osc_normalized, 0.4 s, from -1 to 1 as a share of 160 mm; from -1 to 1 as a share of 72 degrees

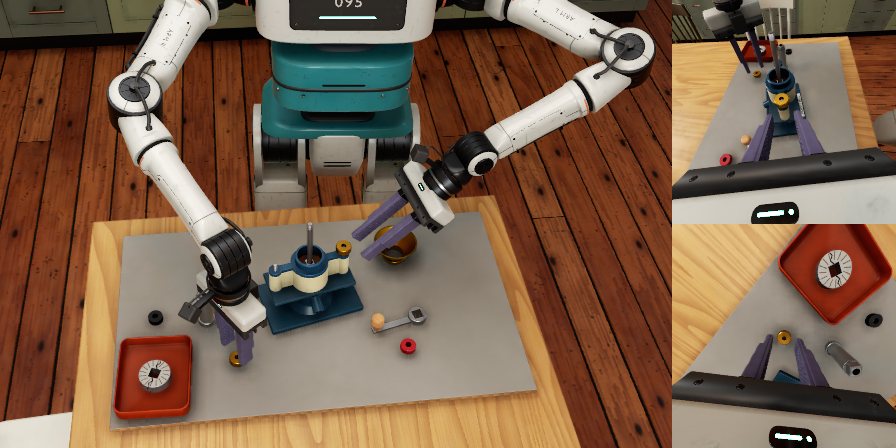R 580 -201 61, 0 0 -100, -77 -63 0, 40. L 413 31 139, 22 -72 -66, -95 -30 0, 37. Base. Camera 1342 -95 1254, -66 5 -75, 4 100 3

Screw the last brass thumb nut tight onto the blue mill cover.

[0.000, 0.000, -0.012, 0.000, 0.000, 0.000, 0.37, 0.005, -0.014, -0.013, 0.000, 0.000, 0.000, 0.42, 0.000, 0.000, 0.000]
